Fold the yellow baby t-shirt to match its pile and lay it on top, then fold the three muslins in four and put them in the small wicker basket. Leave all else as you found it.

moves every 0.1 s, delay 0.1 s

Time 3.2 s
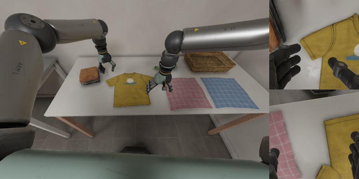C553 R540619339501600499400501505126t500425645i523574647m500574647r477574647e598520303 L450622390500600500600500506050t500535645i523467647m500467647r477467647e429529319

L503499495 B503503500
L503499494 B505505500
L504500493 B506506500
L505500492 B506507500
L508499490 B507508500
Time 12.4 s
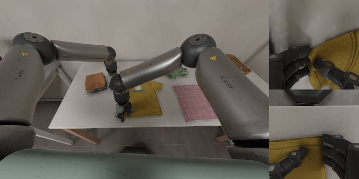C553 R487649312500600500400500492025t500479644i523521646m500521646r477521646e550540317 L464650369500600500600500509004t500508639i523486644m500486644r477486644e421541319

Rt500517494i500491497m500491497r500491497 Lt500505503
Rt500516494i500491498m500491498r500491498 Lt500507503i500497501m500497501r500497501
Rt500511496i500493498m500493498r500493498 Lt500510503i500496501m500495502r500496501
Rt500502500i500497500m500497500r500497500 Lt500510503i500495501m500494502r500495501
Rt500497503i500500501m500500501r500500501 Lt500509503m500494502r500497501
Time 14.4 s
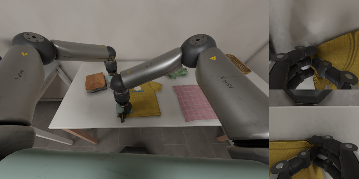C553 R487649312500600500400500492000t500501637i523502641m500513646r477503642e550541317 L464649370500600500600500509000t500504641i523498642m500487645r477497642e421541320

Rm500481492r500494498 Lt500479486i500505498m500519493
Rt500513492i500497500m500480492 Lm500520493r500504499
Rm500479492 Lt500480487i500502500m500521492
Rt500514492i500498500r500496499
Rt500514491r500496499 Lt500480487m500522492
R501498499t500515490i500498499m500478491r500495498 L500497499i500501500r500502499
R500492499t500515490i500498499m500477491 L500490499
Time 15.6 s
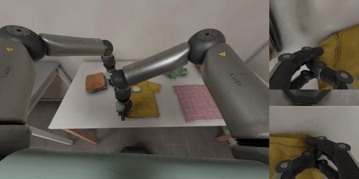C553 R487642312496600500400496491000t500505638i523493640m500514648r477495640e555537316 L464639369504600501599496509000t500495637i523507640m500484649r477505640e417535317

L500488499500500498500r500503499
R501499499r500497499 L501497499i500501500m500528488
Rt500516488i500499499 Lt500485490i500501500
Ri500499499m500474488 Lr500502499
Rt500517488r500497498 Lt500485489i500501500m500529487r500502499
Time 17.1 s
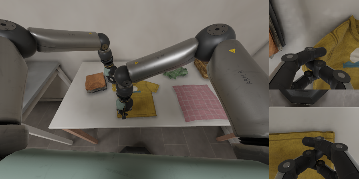C553 R487638312493600500401493491000t500508638i523489639m500515650r477490639e558534316 L464632369507600501599493509000t500493640i523511639m500482651r477511639e414531315

Rt500487506i500515507m500488496r500515507
Rt500487506i500516508
Rr500514506 Li500501500m500536484r500501500
Rt500518487i500491495m500475488r500492495
Rt500517490i500490495m500480491r500490495 Lm500537484
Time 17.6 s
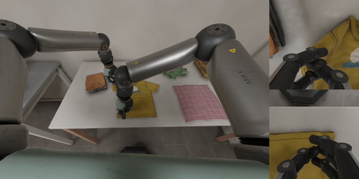C553 R487638312493600500401493491000t500499643i523502646m500511649r477502645e558534316 L464632369507600501599493509000t500493641i523514638m500481652r477513639e414531315

Rt500473504i500503501m500494498r500503502
Rt500460503m500493497 Lt500480484
Lr500501500
Rt500483499i500501501m500495498r500501501
Rt500499497i500498499m500496498r500498498
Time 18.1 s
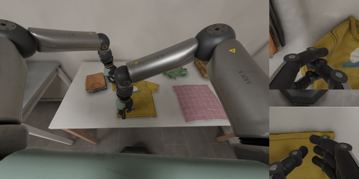C553 R487638312493600500401493491014t500474646i523502646m500506647r477502646e558534316 L464632369507600501599493509000t500494641i523514638m500481652r477514639e414531315

R499501500t500503499i500507501m500505500r500507500
R498502500500500499500t500499500i500518501m500519501r500521501 Lt500480484
R497502500t500496501i500523501m500527501r500527501
R497502500500500499500t500497501i500519500r500522500
R498502500500500498500i500515500r500513500
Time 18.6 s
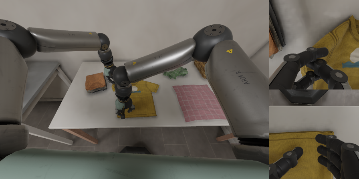C553 R486639313494600500401494491030t500470644i523515647m500518647r477517647e556535316 L464632369507600501599493509000t500493641i523514638m500481652r477515639e414531315

R498502500
R498503500
R498503501501500499500
R498502501
R498502500500500499500
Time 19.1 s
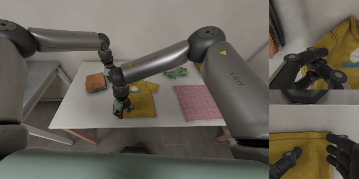C553 R484641313496600500400496491044t500468645i523530647m500530647r477530647e552536316 L464632369507600501599493509000t500494641i523514638m500481652r477515639e414531315

R497502500500500499500
R497502500500500499500
R498502500500500499500
R498502500500500499500
R497502500
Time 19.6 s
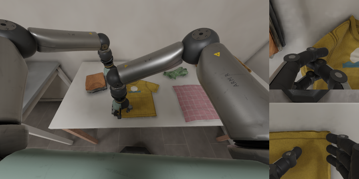C553 R483643314499600500400499491044t500468645i523530647m500530647r477530647e549536316 L464632369507600501599493509000t500493641i523514638m500481652r477515639e414531315

R498503500501500499500
R500506500
R501508499
R501509499
R501508499
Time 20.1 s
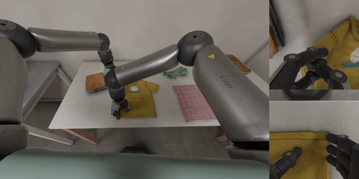C553 R482645314500600500400500491044t500468645i523530647m500530647r477530647e546538316 L464632369507600501599493509000t500494641i523514638m500481652r477515639e414531315

R500505499
R500503499
R501502499
R501502499
hold
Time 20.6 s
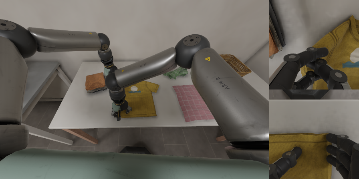C553 R481649314500600500400500491044t500468645i523530647m500530647r477530647e546541316 L464632369507600501599493509000t500493641i523514638m500481652r477515639e414531315

hold
Ri500499500m500499500r500499500
Rt500501500
Rt500506499i500497499m500497499r500497499
Rt500510498i500495499m500495499r500495499
Rt500511498i500494499m500494499r500494499
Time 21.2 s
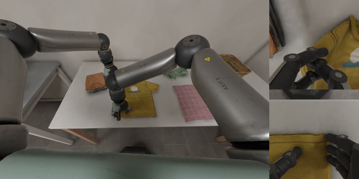C553 R481649314500600500400500491043t500469645i523529647m500529647r477529647e546541316 L464632369507600501599493509000t500494642i523514638m500481652r477515639e414531316

Rt500509498i500494499m500494499r500494499
Rt500507498i500495499m500495499r500495499
Rt500506499i500495500m500495500r500495500
hold
Rt500504500i500496500m500496500r500496500
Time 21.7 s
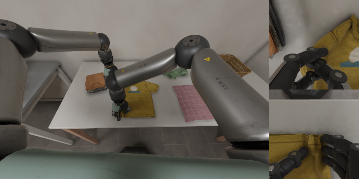C553 R481649314500600500400500491023t500481642i523522645m500522645r477521645e546541316 L464632369507600501599493509000t500493642i523514638m500481652r477515639e414531315

Rt500504500i500496500m500496500r500496500
Rt500504500i500496500
Rt500504500i500496500m500497500r500497500
Rm500497500r500496500
Rt500503500i500497500m500496500
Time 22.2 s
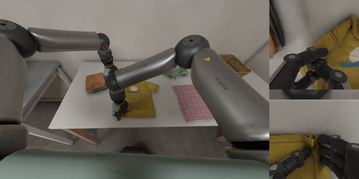C553 R481649314500600500400500491013t500486642i523516645m500517645r477517645e546541316 L464632369507600501599493509000t500494642i523514638m500481652r477515639e414531315

Rt500504499i500497499r500496499
Rt500504499i500497499m500496499
Rt500504499i500496499r500497499
Ri500497500m500497499r500497500
hold
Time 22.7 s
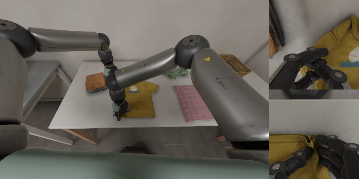C553 R481649314500600500400500491004t500490642i523512644m500512645r477512645e546541316 L464632369507600501599493509000t500493642i523514638m500481652r477515639e414531315

Rm500498500
Rt500500501
Rt500498502i500500501m500499501r500501501
Ri500501501m500500501
R501499499t500502500i500499500m500498500r500499500
R501498499t500506498i500497499m500496499r500496499
Ri500496499m500495499
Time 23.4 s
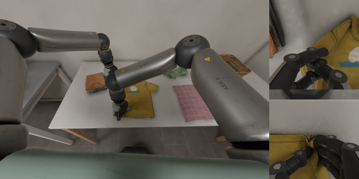C553 R481649314500600501400500491003t500490643i523511645m500511646r477511646e546541316 L464632369507600501599493509000t500494642i523514638m500481652r477515639e414531315

Rt500505498r500496499
hold
Ri500498500m500495499
R501494499500500501500t500505498m500495498
R501486499499500503500i500498500r500499500
R501481499499500503500 Lt500480483
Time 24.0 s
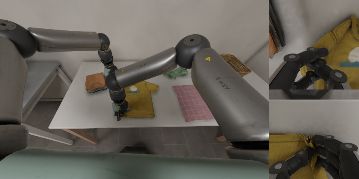C553 R481648314500600500400500491000t500492642i523507645m500510646r477507645e546540316 L464632369507600501599493509000t500493642i523514638m500481652r477515639e414531315

R502479499500500503500r500499500e510486499 L501499499
R501485498500500503500m500494498
Rr500499500
R501499499
Rt500505498
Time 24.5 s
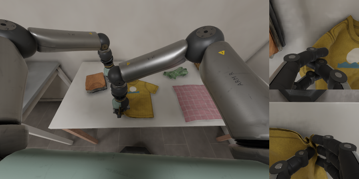C553 R481640314495600500401494491000t500493642i523506645m500511646r477506645e551535316 L464632369507600501599493509000t500494642i523514638m500481652r477515639e414531316

hold
Ri500499500r500499500
hold
R499493498500500501500 L500490499500500499500
R496486498500500504500 L499477499500500497500
R494481498500500506500 L499469498501500496500
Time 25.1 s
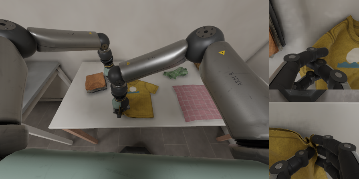C553 R481639314494600499401494491000t500493642i523505645m500511646r477505645e552535316 L464631369508600500599492509000t500493642i523514638m500481652r477515639e414531315

R494480497500500506500 L499468498501500496500
R494481497499500506500 L499469498500500496500
R494481498499500506500t500505498 L499470498500500496500
R494481498500500505500 L499470499500500496500
R494481498500500505500m500493498 L500469499500500496500
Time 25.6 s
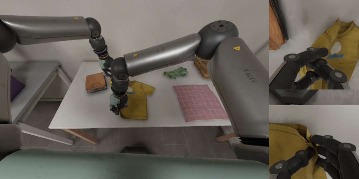C553 R477629313483599498402483491000t500493642i523505645m500511646r477505645e558532316 L463614369515599502598484509000t500494642i523514638m500481652r477515639e407524310

R494481497499500506500 L499469498500500496500e496486492
R494481497499500506500i500499500r500499500 L499468499501500496500
R494481498500500506500t500506498 L500469499500500496500
R494482498500500506500e509494498 L499470498500500496500
R496487498499500504500 L499479498500500497500
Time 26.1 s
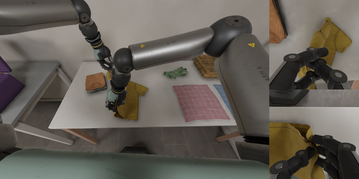C553 R473619313473596498404473491000t500493643i523505645m500511647r477504645e564529315 L462598369523597502597477509000t500493642i523514638m500481652r477515639e404517305

R499494498i500498499m500492497 L500490499
R500499499500500501500r500499499
Rt500506497
Lt500480484
hold
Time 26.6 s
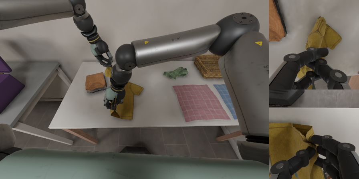C553 R471616312469595497405469491000t500493643i523504645m500511647r477504644e566528315 L462592369526597502596474509000t500493641i523514638m500481652r477515639e403515304

hold
L502499498
L502499498
hold
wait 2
R499483498500500503500 L499483498501500497500
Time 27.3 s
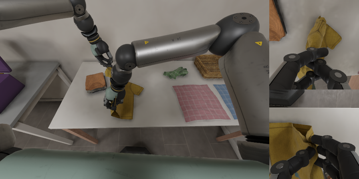C553 R471616312469595497405469491000t500493643i523504645m500511647r477503644e566528315 L462592369526597502596474509000t500492641i523514638m500481652r477515639e403515304

R497467498500500507500 L498466498501500495500
R497461497500500508500 L497459497501500494500
R497461497499500508500 L498459498500500494500e501484490
R496462498499500508500 L498461499500500494500e504480489
R496462499499500509500 L497460499500500494500
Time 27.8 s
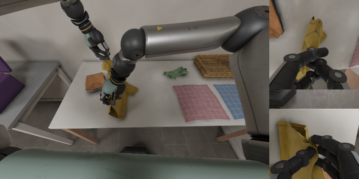C553 R470601312459591497409459492000t500493643i523504645m500511647r477503644e573524313 L461577369534594503594466509000t500493642i523514638m500481652r477515639e400510299

R496462498499500509500e516492494 L497461498500500494500
R496462498499500508500e515491494 L498461498501500494500e505485492
R496462498499500508500e513494495 L498461498501500495500e507482490
R496463498499500509500e513496495 L498461498501500495500e509483492
R499470498500500507500e512498496 L500469498500500495500
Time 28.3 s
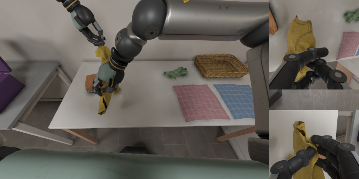C553 R466580312445584495417445493000t500494643i523504645m500511647r477503644e581520310 L459556369544590504589456508000t500493642i523514638m500481652r477515639e401500293

R501480498500500505500e509501498 L503479499500500497500t500481483
R501483499499499505500e509502498 L504483500500500498500
R503485499499499504500 L505485500500500498500
R510496500 L512496499
R517508500501500499500 L519508499
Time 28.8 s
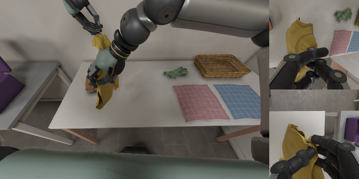C553 R466568312437577494423437493000t500494643i523504645m500511647r477503644e586519308 L460543369550587504586450508000t500493641i523514638m500481652r477515639e405496291

R521514501501500497500 L521515500
R522515501500500497500 L522515501
R522515501500500497500 L522514501
R521515501500500497500 L522515500
R522517500500500495500 L524518500
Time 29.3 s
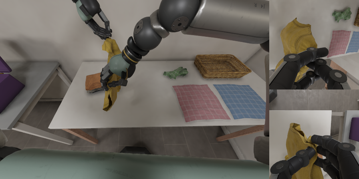C553 R476575313440580495421440493000t500494643i523504645m500511647r477503644e594522306 L471550370550587504586450508000t500493641i523514638m500481652r477515639e405500295

R524521501501500494500 L527523501
R523522501501500494500 L528525501
R524523501501500494500e510503496 L528525501
R524522501501500494500e509502496 L528524502t500481484
R523521501501500494500e508504497 L527524501
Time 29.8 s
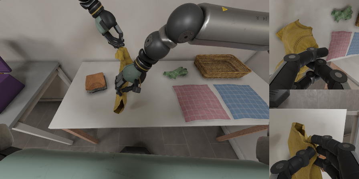C553 R489587314448585495415448492000t500494643i523504645m500511647r477503644e600525304 L484563371550587504586450508000t500493641i523514638m500481652r477515639e408507302

R523522501500500494500e509504497 L527524501
R523523501500500494500e508507498 L527524501
R523522501501501494500e507506498 L528525501
R523523501501500494500 L528525501
R524522501501500494500 L527524501
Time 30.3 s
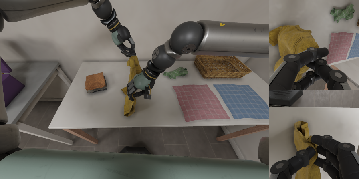C553 R501599315458590496410457492000t500494643i523504645m500511647r477503644e605527302 L499577372550587504586450508000t500493641i523514638m500481652r477515639e415513309

R523522501500500494500 L527524501
R522522501501500494500 L527524501
R523522501501500494500 L527524501
R523522501501500494500 L527524501
R523523501501500493500 L527525501
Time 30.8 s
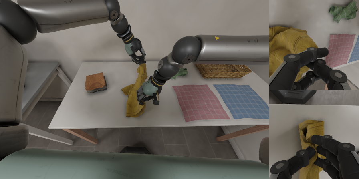C553 R514612316468595497406468491000t500494643i523504645m500511647r477503644e609531301 L514590374550587504586450508000t500492641i523514638m500481652r477515639e425521315

R522522501501501493500e502505500 L527525501
R522522502500501494500e503505499 L527524501
R523522502500500494500e504507499 L526524501501500500500
R523522501501500494500e504508499 L526524501
R522522501501500494500e505507499 L527524501
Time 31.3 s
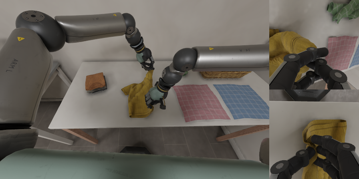C553 R528625317479598498403479492000t500494643i523504645m500511647r477503644e611535300 L530604375550587504586450508000t500493641i523514638m500481652r477515639e438529320

R522522501501500494500 L527524501
R522522501501500494500 L526525501
R522523501501500494500 L526524501
R522522501501500494500 L527524501
R520520501501500494500 L525522501
